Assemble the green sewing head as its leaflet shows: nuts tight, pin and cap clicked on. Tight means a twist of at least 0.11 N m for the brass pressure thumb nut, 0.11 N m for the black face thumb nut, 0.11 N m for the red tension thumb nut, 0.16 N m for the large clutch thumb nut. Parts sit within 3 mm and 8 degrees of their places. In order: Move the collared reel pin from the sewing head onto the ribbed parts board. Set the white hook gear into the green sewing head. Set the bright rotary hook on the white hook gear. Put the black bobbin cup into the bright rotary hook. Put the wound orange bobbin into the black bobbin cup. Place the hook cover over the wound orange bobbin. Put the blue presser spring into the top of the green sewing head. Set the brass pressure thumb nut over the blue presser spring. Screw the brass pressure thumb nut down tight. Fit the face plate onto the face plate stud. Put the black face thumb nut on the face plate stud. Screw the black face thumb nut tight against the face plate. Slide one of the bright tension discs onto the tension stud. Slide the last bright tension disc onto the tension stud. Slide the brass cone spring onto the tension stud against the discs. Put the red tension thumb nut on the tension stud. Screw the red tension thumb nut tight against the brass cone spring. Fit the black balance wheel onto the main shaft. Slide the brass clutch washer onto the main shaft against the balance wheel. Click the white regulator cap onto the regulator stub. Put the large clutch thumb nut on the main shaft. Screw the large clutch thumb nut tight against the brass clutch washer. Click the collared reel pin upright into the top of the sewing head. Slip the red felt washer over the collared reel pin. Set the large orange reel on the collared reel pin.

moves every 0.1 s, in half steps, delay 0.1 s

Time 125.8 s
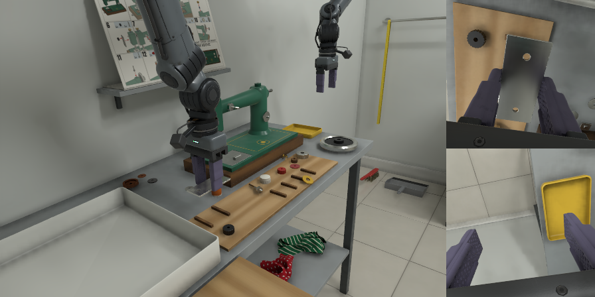C521 R604569570500600500431500427094e655448596 L487587413500600500427500569043e471454372

hold
R500502500
hold
L501498512505500493500
L503492526515500486500e475484515
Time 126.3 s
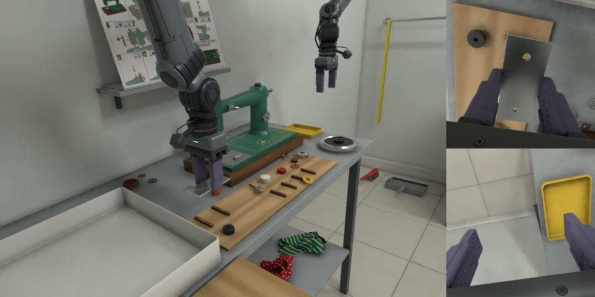C521 R604570570500600500431500427094e655448596 L487588413501600500427500569043e471454372

L500488538522500481500e470480519
L499486544526500477500
L501486546525500475500
L501484546525500475500
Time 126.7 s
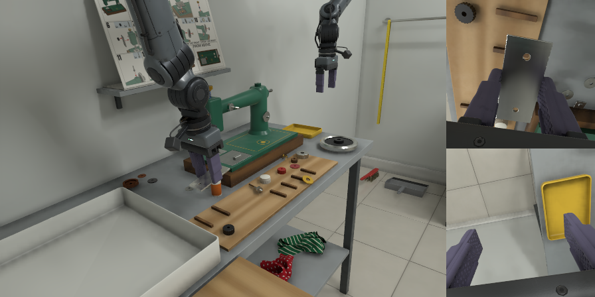C521 R604570570500600500431500427094e655448596 L488585422516597517427500569043e466451375

L501484546525500475500
L499484546525500475500
L501482548527500475500
L501482546527500475500
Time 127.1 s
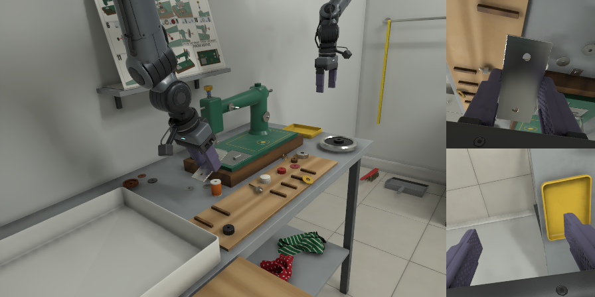C521 R604570570500600500431500427094e655448596 L488582431531589533427500569043e466452375

L501484544525500475500
L499484546526500477500
L499482546526500477500
L499482546525500475500
